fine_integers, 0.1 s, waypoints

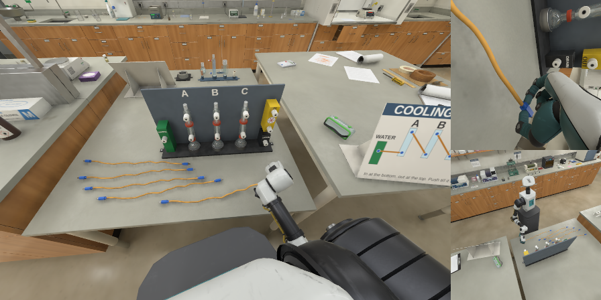R 339 -400 58, -10 -59 -80, 99 3 -14, 4, tips 18 32 107, 20 57 108, 7 45 63, -10 43 56, -22 42 51. Base. Head -19 49. Camera 74 -30 708, 61 -22 -77, -33 -94 1
33919,-39995,5782,18315,19730,-7454,371,1842,3231,10696,2007,5706,10788,674,4496,6294,-1034,4320,5551,-2190,4212,5053,0,0,0,-3364,8491

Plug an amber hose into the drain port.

38026,-40782,5473,15642,21705,-7648,0,1873,4532,9846,2188,4105,9792,676,4499,6285,-1058,4354,5532,-2139,4171,5114,2,28,-5,-3500,8491
